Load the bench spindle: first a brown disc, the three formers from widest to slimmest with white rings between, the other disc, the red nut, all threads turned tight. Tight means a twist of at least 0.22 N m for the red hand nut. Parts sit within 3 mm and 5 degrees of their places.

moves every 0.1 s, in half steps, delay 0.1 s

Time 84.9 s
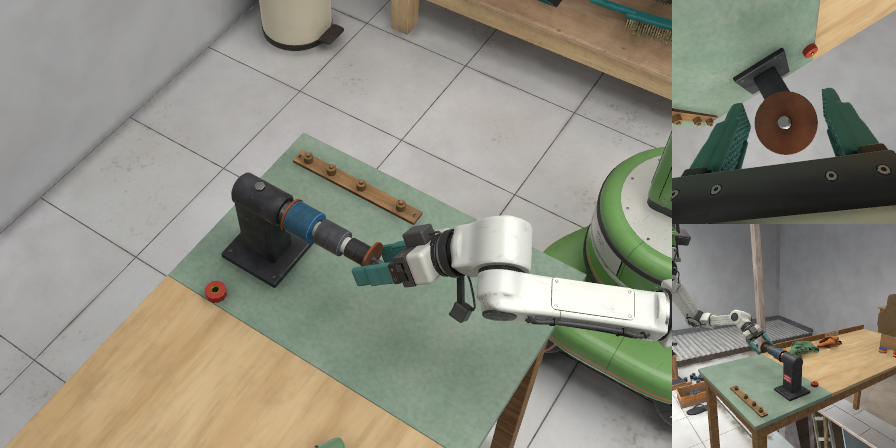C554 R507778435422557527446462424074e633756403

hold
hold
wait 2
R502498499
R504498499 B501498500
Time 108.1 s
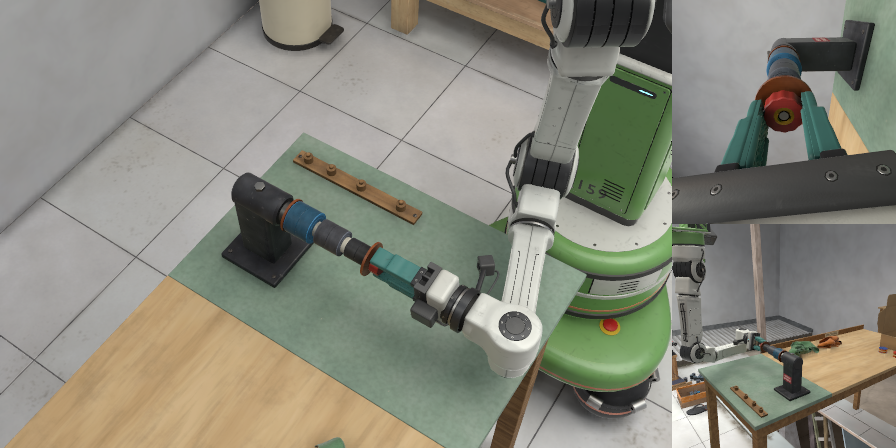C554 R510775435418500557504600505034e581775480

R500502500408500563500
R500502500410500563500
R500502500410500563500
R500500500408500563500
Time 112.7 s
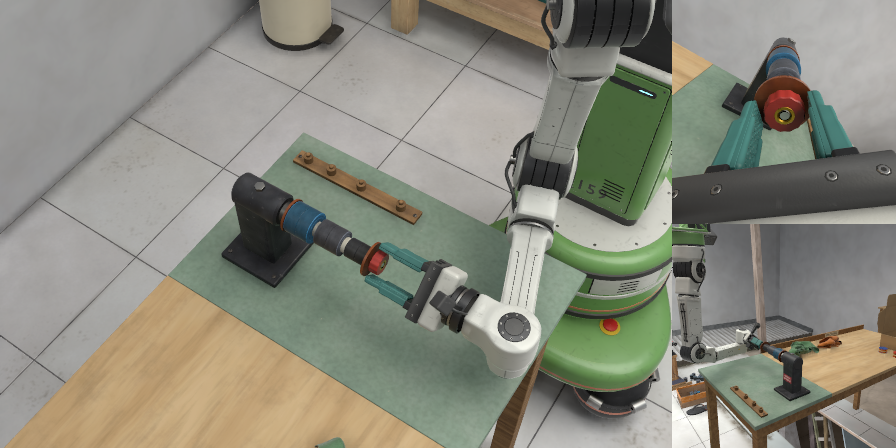C554 R510775435418500558538424553045e580775480

R500500500554500462500
hold
R501500502503500497463
R500500500500500500500
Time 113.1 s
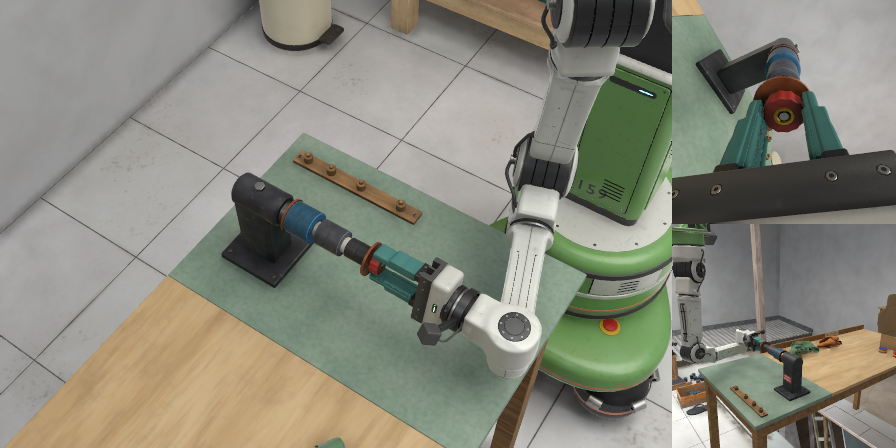C554 R510775435418500558513402517035e581775480

hold
hold
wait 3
R500500500462500527500e492500502
R500500500425500552500
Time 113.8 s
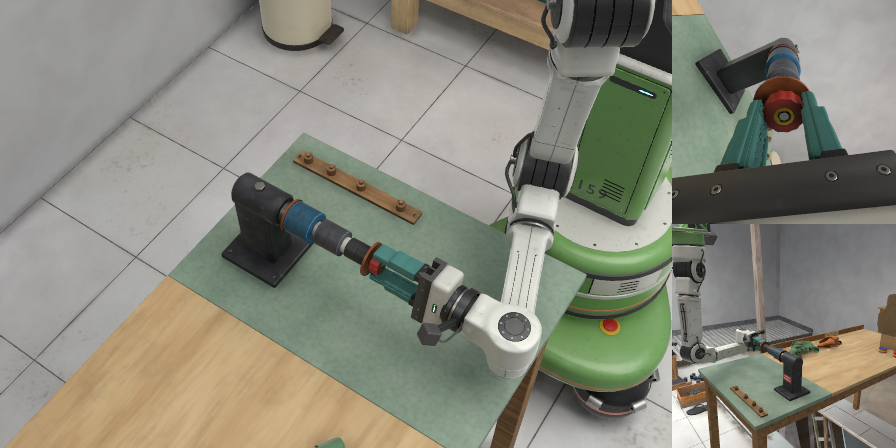C554 R510775435418500558514403520034e581775480

R500500500412500562500
R500500500410500563500
R500500500408500565500
R500500500408500565500
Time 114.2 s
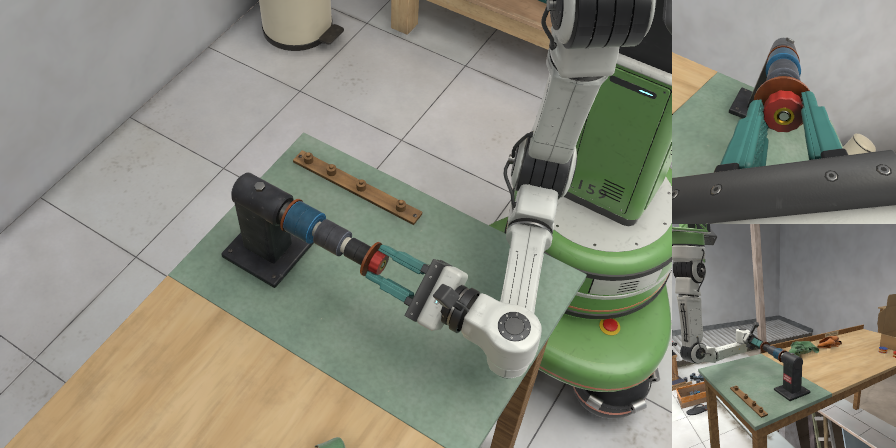C554 R510775435418500558550449570034e580775481

R500500500410500565500
R500500500410500565500
R500500500408500565500
R500500500408500565500
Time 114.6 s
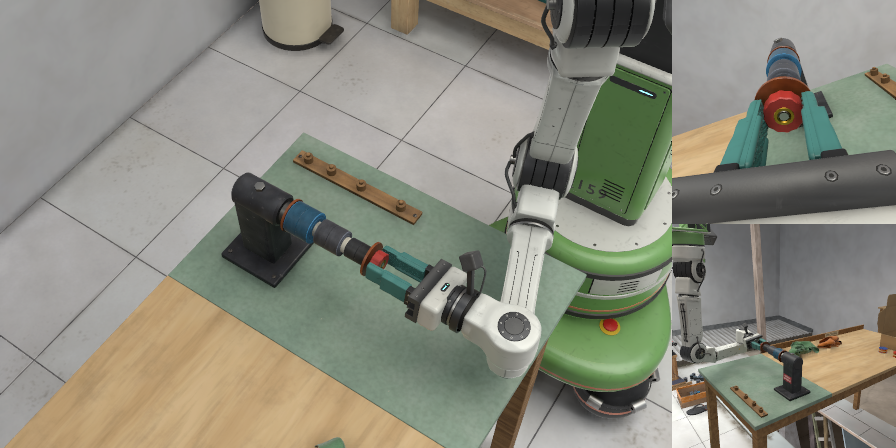C554 R510775435418500558556528578034e580776480

R500500500410500563500
R500500500410500563500
R500500500408500565500
R500500500408500565500
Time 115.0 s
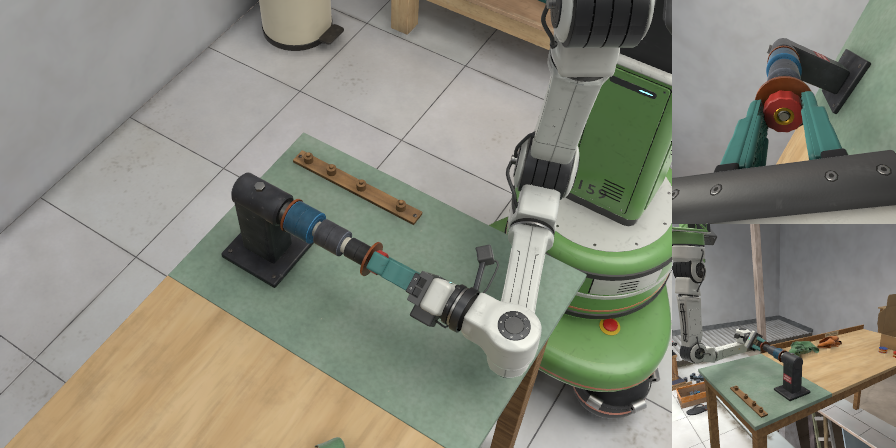C554 R509775435418500558527589537034e581776480

R500500500410500565500e495498504
R500500500410500565500
R500500500408500565500
R500500500408500565500
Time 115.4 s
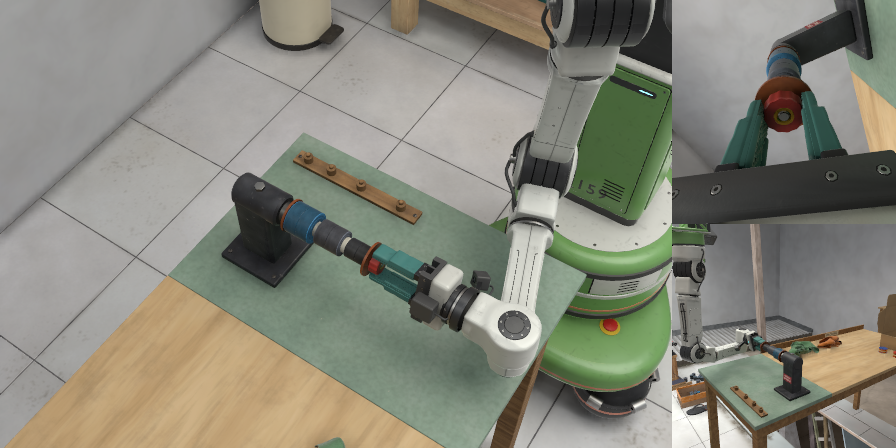C554 R509775435418501557481594473034e580775481

R500500500410500565500
R500500500410500565500
R500500500408500565500
R500500500408500565500
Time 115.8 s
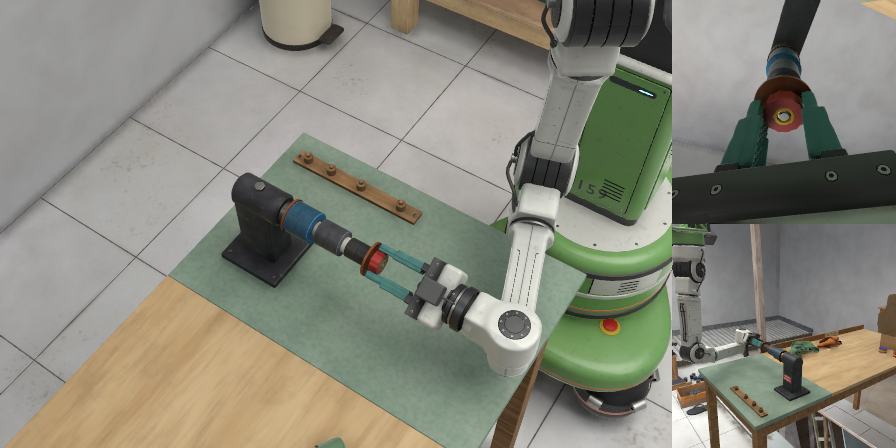C554 R509775435418500557448541425034e581775481

R500500500410500563500
R500500500410500563500
R500500500408500565500
R500500500408500565511
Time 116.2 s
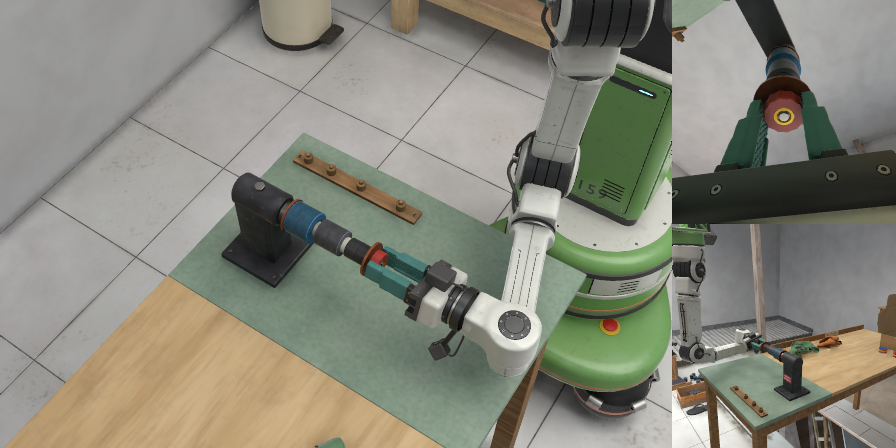C554 R509775435418500557447462424034e581775481

R500500500408500563500
R500500500415500559500e494500500
R500500500446500538500
R500500500479500514500
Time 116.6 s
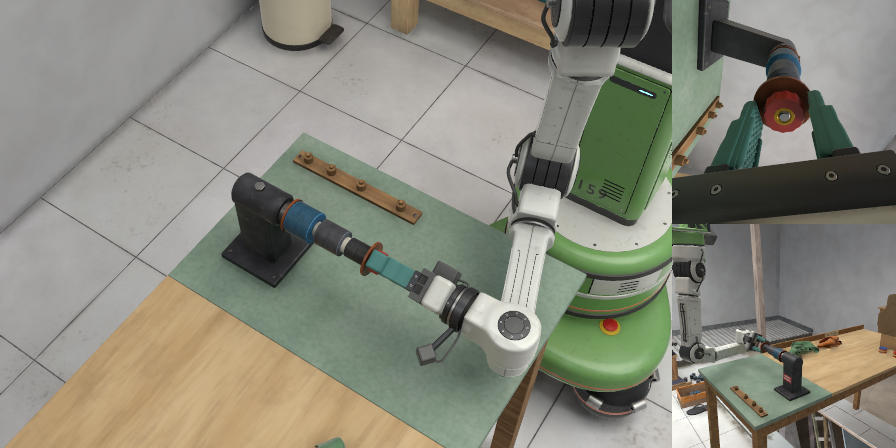C554 R509775435418500557477409467045e581775481

hold
hold
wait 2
R501500502539500475500
R501500502575500450500
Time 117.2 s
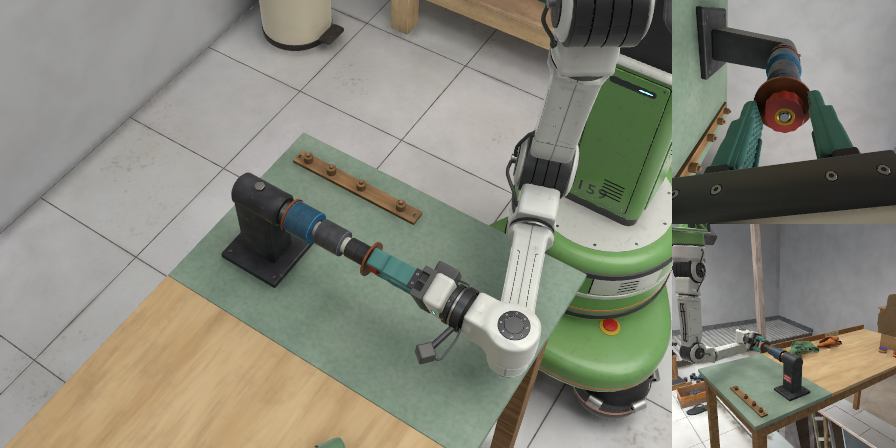C554 R509775435418500557479407470045e581775481

R500500500590500437500
R500498500590502437500
R500498500590502437500
R500500500592500435500
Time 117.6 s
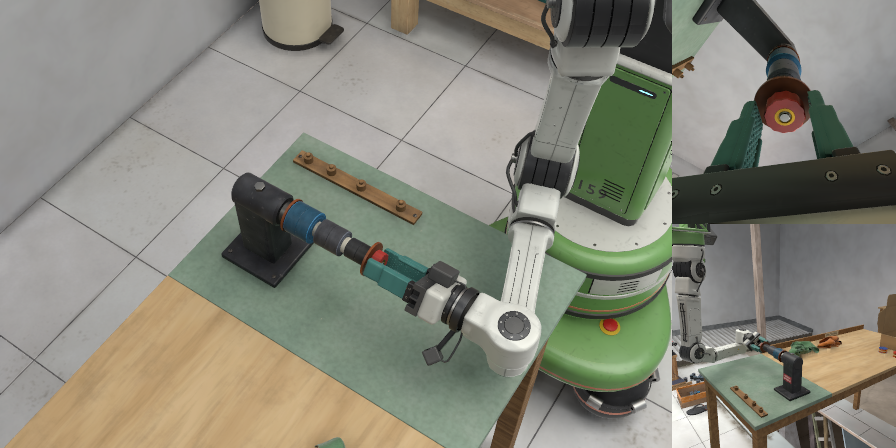C554 R509775435418499557449454427045e581775481

R500500500592500435500
R500500500590500435500
R500500500590500437500
R500500500592500437500
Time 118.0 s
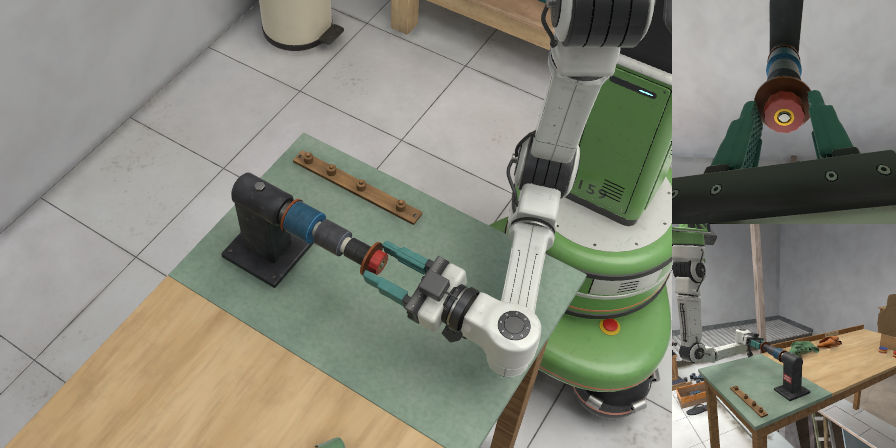C554 R509775435418500557446533423045e581775481

R500500500592500437500
R500498500590500435500e492500500
R500498500590500435500
R500500500592500437500
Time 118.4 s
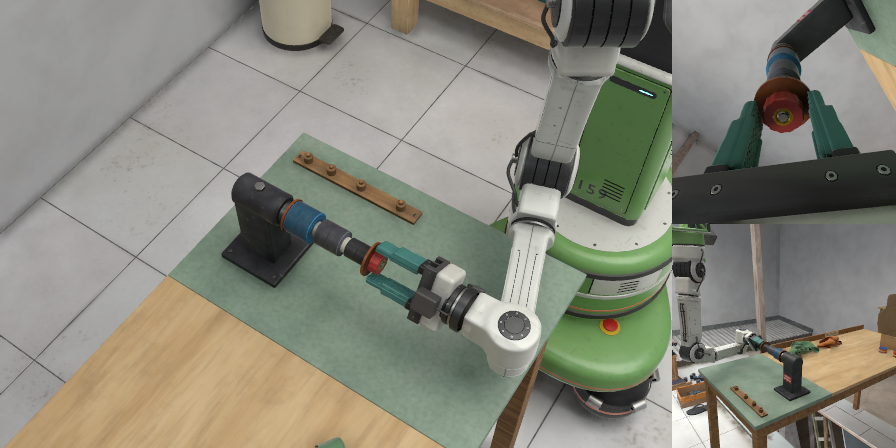C554 R509775435418500557477591466045e581775481

R501500502592500437500
R500500500590500437500
R500500500590502437500
R500500500592500437500
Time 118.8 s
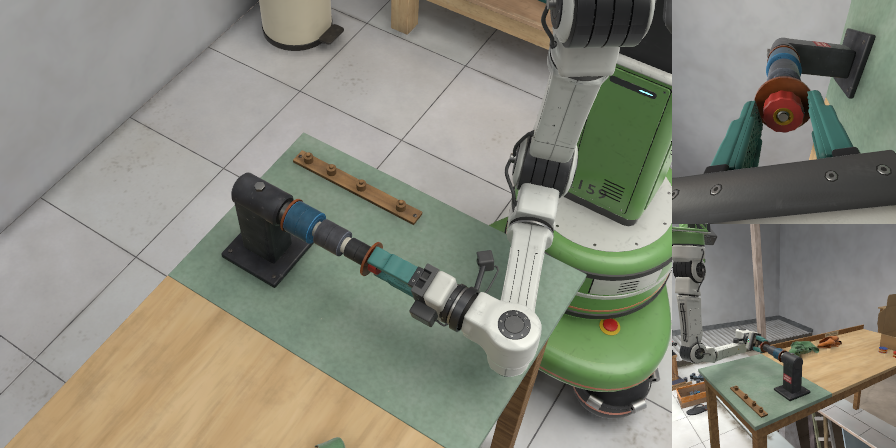C554 R509775435418500557522592531045e580775481

R501498502592500435500
R501498502590500435500
R500500500590500437500
R500500500592500437500
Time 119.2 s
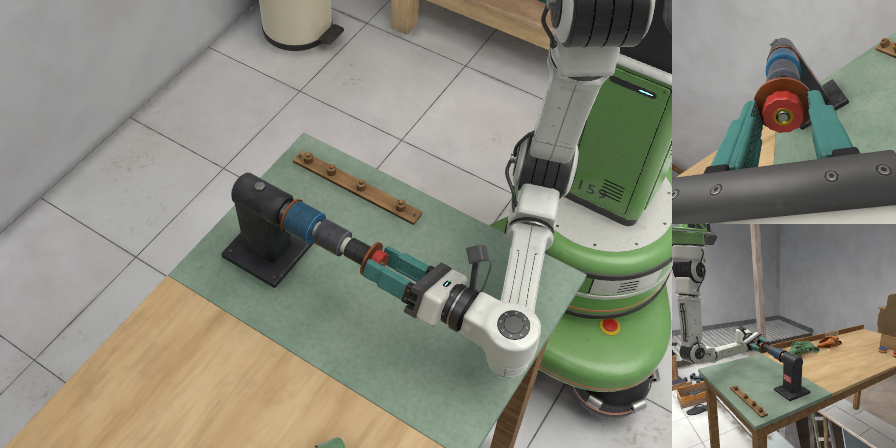C554 R509775435418501558554535576045e581775481

R500500500592500437500
R500500500590500437500e492500500
R500498500590500435500
R500498500592500435460
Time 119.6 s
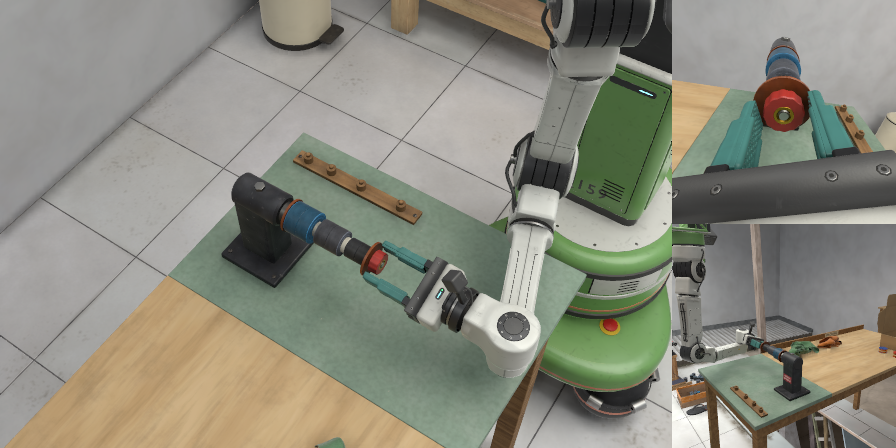C554 R509775435418500558552457573045e580775481

R500500500592500437460
R500500500585500441460
R500500500554500462460
R500500500520500484464
